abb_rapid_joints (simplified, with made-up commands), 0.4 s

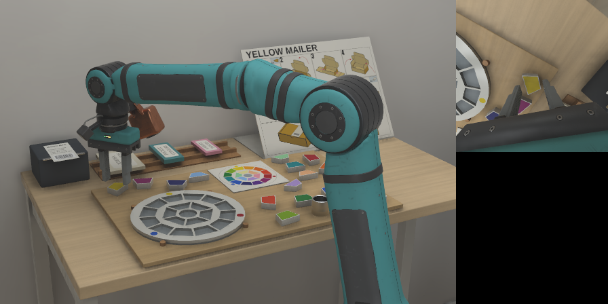R joints -51 8 90 0 82 79, 489 525 49, 0 0 -100, 47 88 0, 44. Camera -981 401 667, 93 -8 -36, -9 -100 0
MoveAbsJ [-50.9,7.7,89.8,-0.2,82.2,79.2], v10, fine, tool0;
g_MoveTo 43.7;

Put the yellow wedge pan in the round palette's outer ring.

MoveAbsJ [-50.9,7.8,90.7,-0.2,81.2,79.2], v10, fine, tool0;
